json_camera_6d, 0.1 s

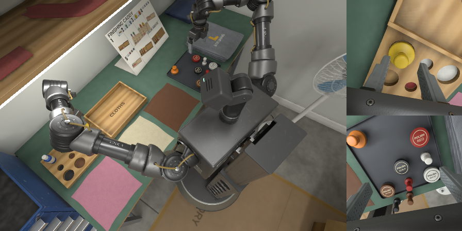R 139 -404 1055, 4 45 89, 69 -66 30, 110. L -498 31 975, 4 45 89, 93 31 -20, 46. Base. Camera 958, -4 -45 -89
{"right": {"position": [0.139, -0.404, 1.055], "rotation": [-0.725, -0.598, 0.341, 0.687, -0.659, 0.305], "gripper": 0.110}, "left": {"position": [-0.498, 0.031, 0.975], "rotation": [0.372, -0.834, 0.408, 0.928, 0.315, -0.201], "gripper": 0.046}, "base": [0.000, 0.000, 0.000]}

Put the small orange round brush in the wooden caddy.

{"right": {"position": [0.139, -0.404, 1.056], "rotation": [-0.725, -0.598, 0.341, 0.687, -0.659, 0.305], "gripper": 0.110}, "left": {"position": [-0.466, 0.007, 0.979], "rotation": [0.452, -0.803, 0.389, 0.891, 0.387, -0.236], "gripper": 0.046}, "base": [0.000, 0.000, 0.000]}
